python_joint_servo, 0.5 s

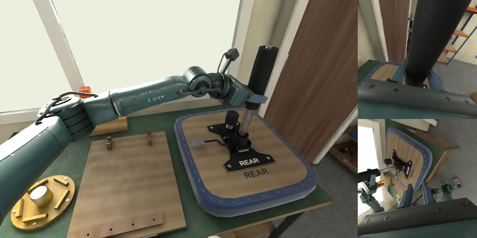R joints 67 97 -58 101 -54 74 30, 405 -419 291, 34 54 -77, -33 -70 -63, 24. L joints 78 17 -76 81 -104 28 0, 597 -127 299, 45 -83 -33, -88 -47 -1, 49. Torso joints 413. Base. Head 11 38. Camera 115 16 553, 77 15 -62, 19 -98 0
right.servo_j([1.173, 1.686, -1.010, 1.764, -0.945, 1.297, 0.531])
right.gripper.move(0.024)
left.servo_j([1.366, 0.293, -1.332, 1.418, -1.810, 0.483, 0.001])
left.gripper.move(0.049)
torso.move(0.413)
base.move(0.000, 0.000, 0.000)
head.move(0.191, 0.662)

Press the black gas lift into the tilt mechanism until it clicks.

right.servo_j([1.173, 1.689, -1.011, 1.767, -0.944, 1.296, 0.530])
left.servo_j([1.354, 0.296, -1.335, 1.421, -1.818, 0.471, -0.001])
left.gripper.move(0.039)
